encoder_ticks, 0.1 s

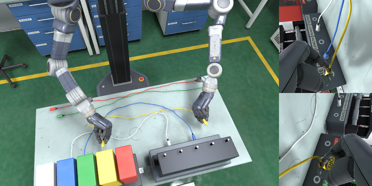R joints 45 37 -61 90 42 -49 -73, 624 -164 69, 73 -22 -64, 27 96 -1, 2, tips 15 34 124, 16 57 126, 7 45 63, -10 43 56, -22 42 51. L joints 63 87 -116 78 -18 14 40, 630 322 70, 75 18 -64, -24 97 0, 1, tips 15 -36 124, 16 -59 126, 7 -45 63, -10 -43 56, -22 -42 51. Torso joints 587. Base. Camera 878 -53 943, -46 11 -88, 22 97 0
2561,2469,1352,3076,2521,1491,1221,2,15,34,124,16,57,126,7,45,63,-10,43,56,-22,42,51,2761,3035,725,2931,1839,2211,2502,1,15,-36,124,16,-59,126,7,-45,63,-10,-43,56,-22,-42,51,587,0,0,2048

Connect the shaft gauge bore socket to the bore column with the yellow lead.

2524,2542,1350,2967,2718,1523,1056,0,16,46,120,18,46,121,7,45,63,-10,43,56,-22,41,51,2711,2992,774,2788,1827,2383,2441,0,16,-46,121,18,-49,122,7,-45,63,-10,-43,56,-22,-42,51,587,0,0,2048
